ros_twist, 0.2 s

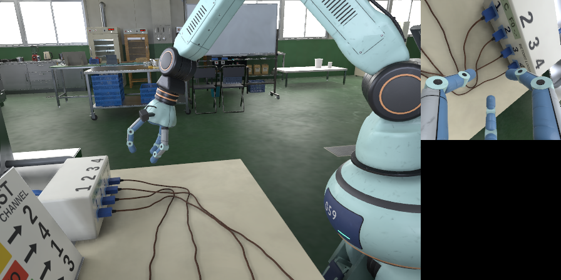R 519 -231 152, 39 1 -92, 48 -85 20, 59, tips 0 -38 146, 32 19 147, -32 19 147. Base. Camera 469 557 445, -15 -93 -32, -99 17 -2

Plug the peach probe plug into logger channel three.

finished: true
